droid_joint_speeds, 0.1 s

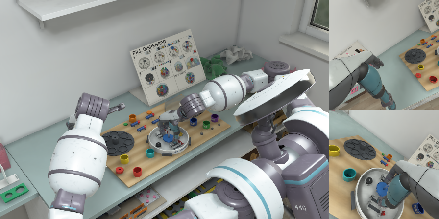R joints 121 43 -90 126 49 -84 83, 677 -47 39, 0 0 -100, 100 5 0, 34, tips 21 21 153, 22 95 154, 9 56 79. L joints 125 81 -59 125 82 -88 43, 613 383 288, 0 0 -100, -100 0 0, 119, tips 22 14 152, 30 -130 154, 6 -130 154. Torso joints 275. Base. Camera -297 808 1147, 61 -52 -59, -65 -76 0

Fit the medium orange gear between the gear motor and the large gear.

[0.00, 0.00, 0.00, 0.00, 0.00, 0.00, 0.00, 0.68, 0.000, 0.000, 0.000, 0.000, 0.000, 0.000, 0.000, 0.000, 0.000, 0.00, 0.00, 0.00, 0.00, 0.00, 0.00, 0.00, 0.00, 0.000, 0.000, 0.000, 0.000, 0.000, 0.000, 0.000, 0.000, 0.000, 0.000, 0.000, 0.000, 0.00]
